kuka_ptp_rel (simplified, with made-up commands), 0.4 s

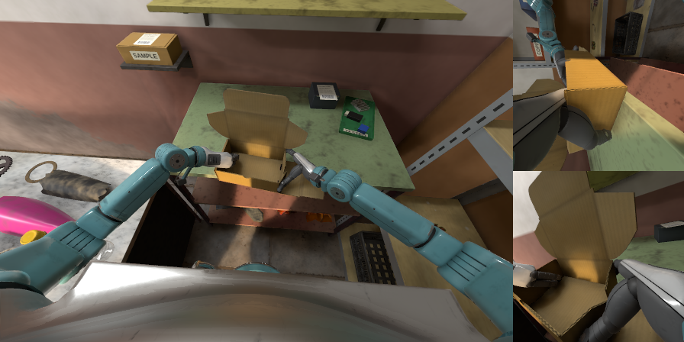R joints 30 38 -53 103 41 -22 65, 475 -44 836, -1 82 -57, 100 4 4, 96, tips 16 -32 110, 18 127 109, 4 122 114. L joints 25 34 -32 102 57 -45 -84, 526 139 823, 71 -5 -70, 8 100 0, 8, tips 18 -33 124, 21 -54 122, 4 -57 124. Torso joints 298. Base. Head 4 57. Camera 139 4 1340, 54 4 -84, 7 -100 0

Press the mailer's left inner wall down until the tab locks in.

R: PTP_REL {A1 0.19, A2 -0.04, A3 -0.22, A4 -0.34, A5 0.26, A6 0.19, A7 -0.14}
L: PTP_REL {A1 0.66, A2 -1.30, A3 0.47, A4 -1.88, A5 0.74, A6 -0.50, A7 -1.71}
L: GRIP(0.0)
L: SET_thumb({thumb_x -0.8, thumb_y 2.6, thumb_z 0.9})
L: SET_index({index_x -0.6, index_y -1.1, index_z 0.7})
